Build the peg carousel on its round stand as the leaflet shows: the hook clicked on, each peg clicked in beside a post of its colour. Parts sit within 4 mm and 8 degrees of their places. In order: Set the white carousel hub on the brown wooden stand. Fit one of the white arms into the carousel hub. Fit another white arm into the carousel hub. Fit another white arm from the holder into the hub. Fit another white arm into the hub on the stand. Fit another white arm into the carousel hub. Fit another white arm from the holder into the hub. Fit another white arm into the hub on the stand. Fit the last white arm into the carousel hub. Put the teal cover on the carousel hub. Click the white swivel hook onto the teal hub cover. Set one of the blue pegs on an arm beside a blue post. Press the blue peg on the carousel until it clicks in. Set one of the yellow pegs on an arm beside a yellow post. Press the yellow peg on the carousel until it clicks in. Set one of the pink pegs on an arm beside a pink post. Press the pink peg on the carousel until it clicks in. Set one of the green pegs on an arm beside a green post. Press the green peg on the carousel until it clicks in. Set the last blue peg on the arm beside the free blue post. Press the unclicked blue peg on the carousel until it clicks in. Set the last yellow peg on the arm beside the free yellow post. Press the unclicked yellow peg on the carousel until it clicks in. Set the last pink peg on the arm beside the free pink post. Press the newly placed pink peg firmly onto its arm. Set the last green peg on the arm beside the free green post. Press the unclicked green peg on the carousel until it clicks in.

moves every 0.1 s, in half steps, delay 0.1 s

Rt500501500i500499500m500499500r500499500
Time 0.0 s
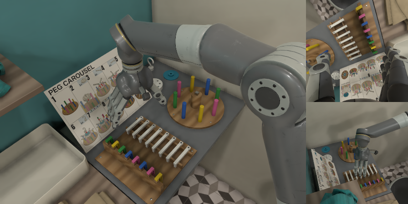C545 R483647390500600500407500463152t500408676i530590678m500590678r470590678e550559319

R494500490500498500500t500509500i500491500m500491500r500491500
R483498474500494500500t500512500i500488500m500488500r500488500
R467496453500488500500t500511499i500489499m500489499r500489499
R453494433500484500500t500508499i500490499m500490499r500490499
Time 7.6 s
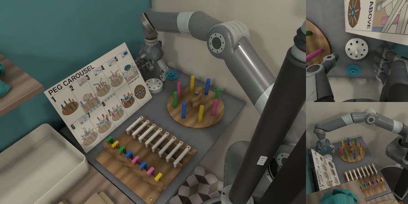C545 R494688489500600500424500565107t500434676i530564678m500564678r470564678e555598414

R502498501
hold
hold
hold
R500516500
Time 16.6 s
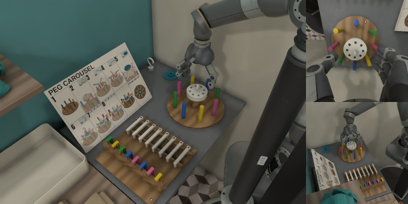C545 R542668452499600501424499565109t500432676i530565678m500565678r470565678e588554376

R460496481502500501500t500509500i500488500m500488500r500488500
R453496477t500505500i500488500m500488500r500488500
R443496474501500503500t500505500i500488500m500488500r500488500
R437496473t500506500i500488500m500488500r500488500
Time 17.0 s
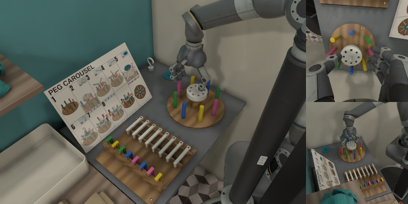C545 R533667447499600502424498565083t500443676i530550678m500550678r470550678e586554375

R438496471501500503500t500508500i500488500m500488500r500488500
R437496470t500511500i500488500m500488500r500488500
R437496470502500501500t500512500i500488500m500488500r500488500
R436496472502500501500t500512500i500488500m500488500r500488500
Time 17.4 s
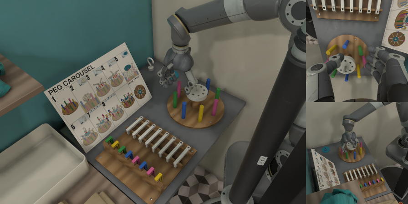C545 R519666441498600502424497565061t500451676i530536678m500535678r470536678e582555375

R436494472502498504500t500512500i500488500m500488500r500488500
R437494470t500512500i500495500m500495500r500494500
R437496470501500503500t500513500i500495500m500495500r500495500
R436498472t500513500
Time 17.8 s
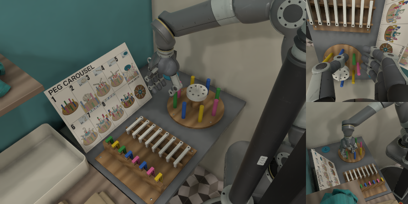C545 R504665435497600504423495564034t500465676i530522678m500522678r470522678e577556375

R437498470501500503500t500503499i500497499m500497499r500496499
R437500470t500512495i500492497m500492497r500492497
R437504473502500504500t500503499i500499500m500499500r500499500
R443516474t500512497i500496499m500496499r500496499
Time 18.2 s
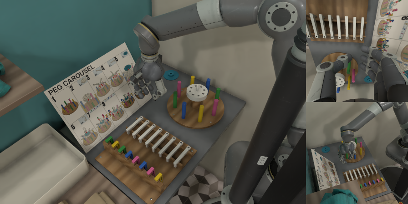C545 R490665428495600504423494564019t500475675i530518677m500518677r470517677e571559377

R450526475t500518494i500493498m500493498r500492498
R455538478502500504500t500498502i500503501m500503501r500503501
R461546484i500505502
R480554491
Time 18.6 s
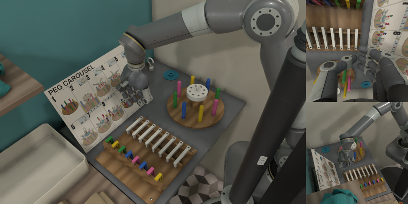C545 R478670423494600505424492564001t500488671i530513676m500513676r470512676e564562379

R495558497501500503500t500495502
R501554498
R501544498
R500536500502500501500
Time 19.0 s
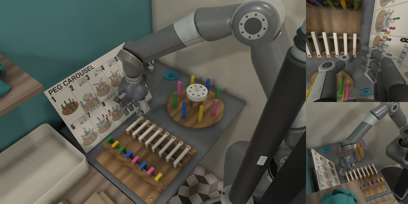C545 R475683422493600506424491564017t500479676i530519678m500519678r470519678e559566382

R500528500
R501516498
hold
hold
